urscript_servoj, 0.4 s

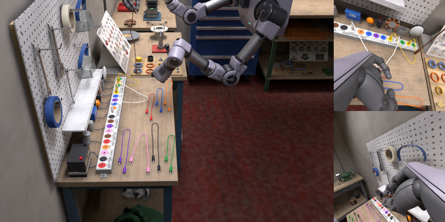R joints 66 -10 75 51 -88 22, 671 31 471, -19 80 -57, 89 39 25, 3, tips 15 37 124, 21 55 125, 5 56 125, -12 43 56, -28 40 51. L joints 28 2 101 37 -105 48, 549 140 157, -28 -74 -61, -86 -8 50, 11, tips 16 -28 108, 22 -65 109, 5 -43 74, -11 -40 66, -27 -38 59. Torso joints 523. Base. Camera 754 1719 1000, -12 -82 -56, -99 14 0
servoj([1.1568, -0.1802, 1.3018, 0.8847, -1.5323, 0.3761]) # right
rq_move(246) # right
set_thumb([0.015, 0.037, 0.124]) # right
set_index([0.021, 0.055, 0.125]) # right
set_middle([0.005, 0.056, 0.125]) # right
set_ring([-0.012, 0.043, 0.056]) # right
set_little([-0.028, 0.040, 0.051]) # right
servoj([0.4812, 0.0375, 1.7706, 0.6412, -1.8341, 0.8446]) # left
rq_move(226) # left
set_thumb([0.016, -0.028, 0.108]) # left
set_index([0.022, -0.065, 0.109]) # left
set_middle([0.005, -0.043, 0.074]) # left
set_ring([-0.011, -0.040, 0.066]) # left
set_little([-0.027, -0.038, 0.059]) # left
set_torso([0.523])
set_base([0.000, 0.000, 0.0000])

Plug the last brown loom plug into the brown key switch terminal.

servoj([1.1912, -0.1784, 1.2867, 0.8872, -1.5400, 0.3934]) # right
rq_move(255) # right
set_thumb([0.017, 0.051, 0.120]) # right
set_index([0.020, 0.047, 0.122]) # right
set_middle([0.005, 0.050, 0.122]) # right
set_ring([-0.012, 0.042, 0.056]) # right
servoj([0.4633, 0.0036, 1.5469, 0.8520, -1.3365, 0.8088]) # left
rq_move(214) # left
set_thumb([0.016, -0.025, 0.108]) # left
set_index([0.022, -0.067, 0.109]) # left
set_ring([-0.012, -0.040, 0.065]) # left
